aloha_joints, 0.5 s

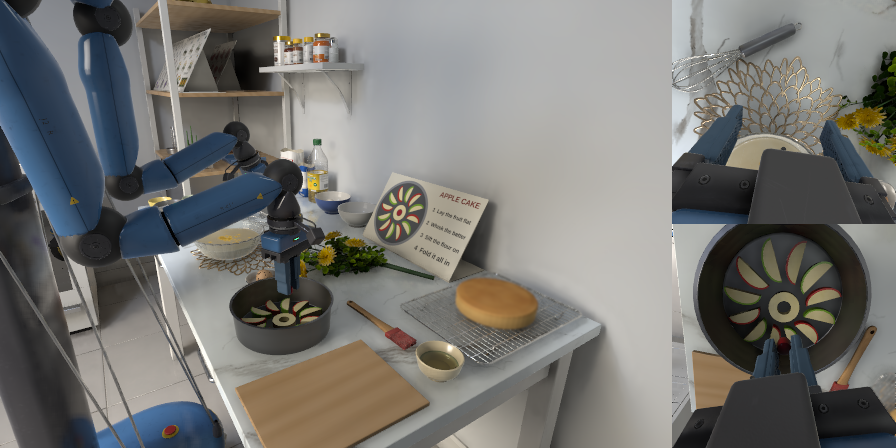R joints -15 3 105 0 -107 -120, 437 -119 109, 1 -1 -100, 71 71 0, 17. L joints 25 -8 122 0 -91 0, 420 377 156, 35 16 -92, 43 -90 0, 94. Torso joints 729. Base. Camera 382 -851 502, 20 92 -34, 98 -21 0
[0.444, -0.144, 2.127, 0.002, -1.585, 0.005, 1.00, -0.267, 0.049, 1.824, -0.007, -1.868, -2.090, 0.19, 0.729, 0.000, 0.000, 0.000]

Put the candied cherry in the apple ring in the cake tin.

[0.445, -0.145, 2.127, 0.003, -1.584, 0.004, 1.00, -0.323, 0.019, 1.782, 0.000, -1.798, -2.032, 0.16, 0.729, 0.000, 0.000, 0.000]
